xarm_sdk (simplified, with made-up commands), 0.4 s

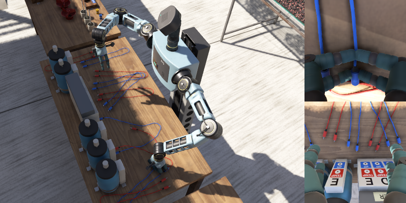R 382 -290 243, 0 0 -100, 0 100 0, 112, tips 19 -66 131, 19 66 131, -19 66 131, -19 -66 131. L 329 428 -6, 0 0 -100, 30 -95 0, 0, tips 19 5 107, 19 -5 107, -19 -11 107, -19 11 107. Base. Camera 749 1036 1626, -30 -52 -80, -90 44 5
right.set_servo_cartesian([382.0, -289.5, 243.0, 179.9, -0.2, -179.9])
right.set_gripper_position(850)
right.move_thumb(18.6, -65.9, 131.1)
right.move_index(18.6, 65.7, 131.2)
right.move_middle(-18.6, 65.8, 131.2)
right.move_ring(-18.6, -65.8, 131.2)
left.set_servo_cartesian([329.5, 427.9, -5.6, 179.9, -0.1, 17.3])
left.set_gripper_position(0)
left.move_thumb(18.6, 5.3, 107.2)
left.move_index(18.6, -5.3, 107.0)
left.move_middle(-18.6, -11.4, 107.0)
left.move_ring(-18.6, 11.2, 106.9)
base.move(0.0, 0.0, 0.0)

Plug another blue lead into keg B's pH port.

right.set_servo_cartesian([382.1, -289.7, 242.9, 179.9, -0.2, -179.9])
right.move_thumb(18.6, -65.8, 131.2)
right.move_middle(-18.6, 65.7, 131.2)
right.move_ring(-18.6, -65.7, 131.2)
left.set_servo_cartesian([362.1, 436.0, 16.4, 179.8, 0.3, 57.6])
left.move_thumb(18.5, -6.5, 96.5)
left.move_index(18.6, 12.2, 89.1)
left.move_middle(-18.6, 7.4, 91.0)
left.move_ring(-18.6, -6.7, 90.9)
base.move(0.2, 0.0, 0.0)
